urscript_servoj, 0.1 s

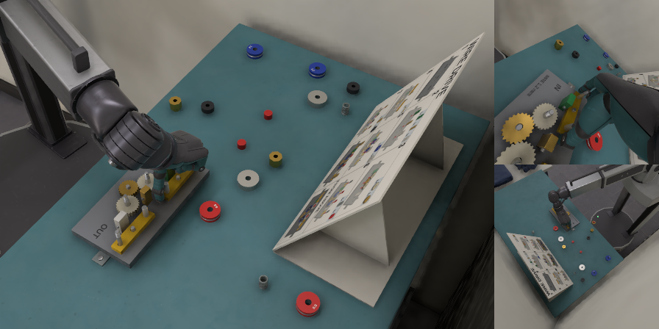R joints 8 80 194 33 -92 -109, 675 8 33, 0 -4 -100, -16 99 -4, 59, tips 14 -7 122, 16 101 119, 7 33 70, -8 28 65, -17 31 56. Torso joints 703. Base. Camera 1211 -422 890, -41 48 -77, 75 66 1
servoj([0.1399, 1.3990, 0.194, 0.5776, -1.6026, -1.9085])
rq_move(93)
set_thumb([0.014, -0.007, 0.122])
set_index([0.016, 0.101, 0.119])
set_middle([0.007, 0.033, 0.070])
set_ring([-0.008, 0.028, 0.065])
set_little([-0.017, 0.031, 0.056])
set_torso([0.703])
set_base([0.000, 0.000, 0.0000])

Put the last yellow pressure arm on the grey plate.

servoj([0.1399, 1.4340, 0.191, 0.5796, -1.6323, -1.8889])
rq_move(94)
set_thumb([0.015, -0.003, 0.122])
set_index([0.015, 0.101, 0.120])
set_middle([0.006, 0.037, 0.087])
set_ring([-0.009, 0.031, 0.078])
set_little([-0.018, 0.032, 0.071])
set_base([0.000, 0.000, 0.0001])
